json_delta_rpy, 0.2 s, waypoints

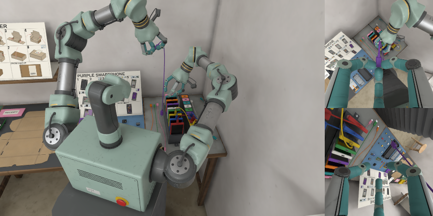R 543 -43 327, -30 40 -87, -46 73 50, 44, tips 0 -30 147, 26 15 147, -26 15 147. L 460 10 604, 47 -16 -87, 13 -96 25, 8, tips 0 14 133, 12 -8 132, -7 -4 129. Base. Camera -328 -270 1002, 72 22 -66, 31 -95 2

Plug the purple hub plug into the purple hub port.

{"right": {"position": {"x": -0.2, "y": 0.0, "z": 0.4}, "thumb": {"thumb_x": 0.0, "thumb_y": -0.7, "thumb_z": 0.3}, "index": {"index_x": 0.3, "index_y": 0.6, "index_z": -0.3}, "middle": {"middle_x": -0.2, "middle_y": 0.3, "middle_z": 0.1}}, "left": {"position": {"x": -0.3, "y": 0.1, "z": 0.0}, "grip": 0.00, "thumb": {"thumb_x": 0.0, "thumb_y": -3.0, "thumb_z": -2.0}, "index": {"index_x": -2.1, "index_y": 5.0, "index_z": -3.0}, "middle": {"middle_x": -1.4, "middle_y": -1.1, "middle_z": 1.0}}, "base": {"forward": 0.0, "left": -0.1, "turn_left": 0.0}}
